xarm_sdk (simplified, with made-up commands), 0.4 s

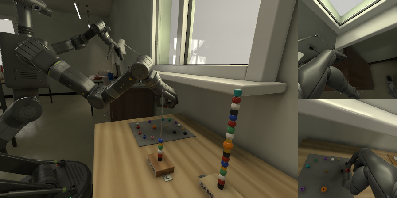R 440 -641 128, 21 22 -95, 73 -69 0, 3, tips 17 33 107, 19 58 108, 6 44 66, -10 41 59, -22 40 53. L 497 -86 362, 0 0 -100, -100 0 0, 96, tips 15 12 123, 21 -106 124, 4 -106 125, -13 -107 122, -28 -104 102. Camera -2 -1010 315, 65 72 -25, 74 -67 2
right.set_servo_cartesian([440.2, -641.4, 128.2, 179.9, -18.0, 46.7])
right.set_gripper_position(26)
right.move_thumb(17.5, 32.8, 106.6)
right.move_index(18.7, 57.8, 108.2)
right.move_middle(6.0, 43.6, 66.4)
right.move_ring(-10.4, 41.2, 59.1)
right.move_little(-21.7, 40.4, 53.3)
left.set_servo_cartesian([496.7, -86.1, 362.4, 179.9, 0.1, -90.0])
left.set_gripper_position(850)
left.move_thumb(15.1, 12.0, 123.1)
left.move_index(21.1, -105.7, 124.2)
left.move_middle(4.0, -106.2, 125.3)
left.move_ring(-12.5, -106.9, 121.6)
left.move_little(-28.1, -104.4, 102.2)

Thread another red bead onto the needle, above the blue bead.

right.set_servo_cartesian([380.8, -696.4, 191.9, 180.1, -18.1, 51.1])
right.set_gripper_position(0)
right.move_thumb(17.4, 34.3, 105.4)
right.move_index(18.9, 53.8, 106.2)
right.move_middle(6.0, 43.7, 66.3)
right.move_ring(-9.7, 40.9, 59.8)
right.move_little(-21.2, 40.3, 53.6)
left.set_servo_cartesian([496.6, -86.2, 362.4, 179.9, 0.0, -90.0])
